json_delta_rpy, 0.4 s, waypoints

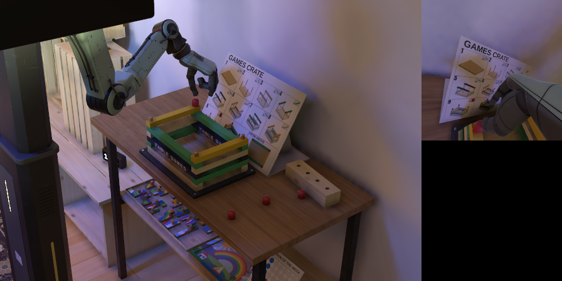R 601 99 192, 0 0 -100, 75 -66 0, 19, tips 20 29 149, 20 82 150, 8 52 89, -13 49 80. Base. Camera -665 -1613 1289, 52 68 -52, 80 -60 0

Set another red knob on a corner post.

{"arm": {"position": {"x": -0.4, "y": -8.8, "z": 13.1}, "rotation": {"roll": -0.2, "pitch": -0.1, "yaw": 0.0}, "thumb": {"thumb_x": 0.0, "thumb_y": 0.4, "thumb_z": -0.4}, "index": {"index_x": -0.2, "index_y": 0.3, "index_z": 0.0}, "middle": {"middle_x": -0.3, "middle_y": 0.2, "middle_z": 0.3}, "ring": {"ring_x": 0.0, "ring_y": 0.2, "ring_z": -0.4}}, "base": {"forward": -0.1, "left": 0.0, "turn_left": 0.0}}
